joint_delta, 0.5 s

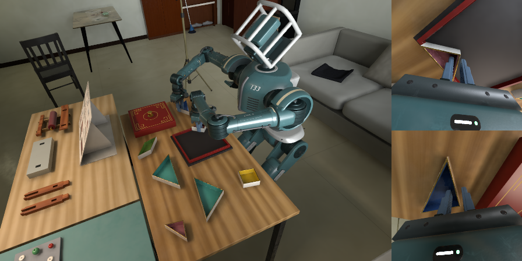R joints 78 88 -89 118 -95 80 -90, 347 -408 29, 0 0 -100, 86 50 1, 24. L joints 86 -11 -95 87 -93 85 -123, 320 -151 37, -1 0 -100, 67 74 -1, 16. Torso joints 278. Base. Camera 674 811 858, -25 -73 -63, -92 38 -8

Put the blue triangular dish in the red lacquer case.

R500500500500500501500476 B500500500
